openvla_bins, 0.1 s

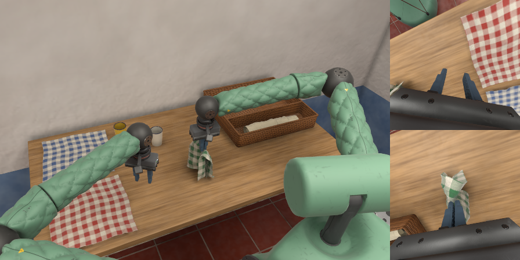R 32 72 1312, -6 74 67, -93 20 -30, 3. L -191 180 1191, -3 78 63, -98 -15 13, 39. Base. Camera 1019, 4 -78 -63

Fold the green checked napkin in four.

130 137 128 132 128 129 5 128 128 128 128 128 128 89 128 128 128
